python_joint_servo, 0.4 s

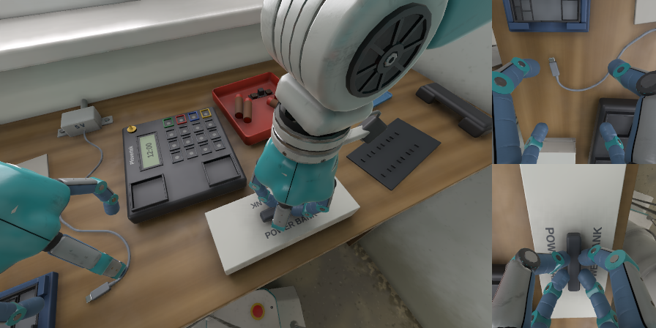R joints 69 28 -96 117 62 -74 -45, 270 -76 48, -2 0 -100, -88 47 1, 16, tips 0 -14 121, 15 0 122, 0 15 122, -15 0 122. L joints 43 44 -75 136 -130 96 159, 233 165 74, 0 1 -100, 46 89 1, 91, tips 0 52 123, 52 0 123, 0 -52 123, -52 0 123. Torso joints 507. Base. Head -7 53. Camera 150 -9 312, 59 -7 -80, -12 -99 0
right.servo_j([1.199, 0.496, -1.674, 2.035, 1.089, -1.295, -0.786])
right.gripper.move(0.016)
right.move_thumb(0.000, -0.014, 0.121)
right.move_index(0.015, 0.000, 0.122)
right.move_middle(0.000, 0.015, 0.122)
right.move_ring(-0.015, 0.000, 0.122)
left.servo_j([0.748, 0.760, -1.311, 2.370, -2.261, 1.670, 2.768])
left.gripper.move(0.091)
left.move_thumb(0.000, 0.052, 0.123)
left.move_index(0.052, 0.000, 0.123)
left.move_middle(0.000, -0.052, 0.123)
left.move_ring(-0.052, 0.000, 0.123)
torso.move(0.507)
base.move(0.000, 0.000, 0.000)
head.move(-0.119, 0.931)

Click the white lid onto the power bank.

right.servo_j([1.194, 0.491, -1.679, 2.026, 1.084, -1.292, -0.788])
right.gripper.move(0.001)
right.move_thumb(0.000, 0.010, 0.104)
right.move_index(-0.022, 0.000, 0.088)
right.move_middle(0.000, -0.023, 0.088)
right.move_ring(0.021, 0.000, 0.089)
left.move_thumb(0.000, 0.053, 0.123)
left.move_middle(0.000, -0.053, 0.123)
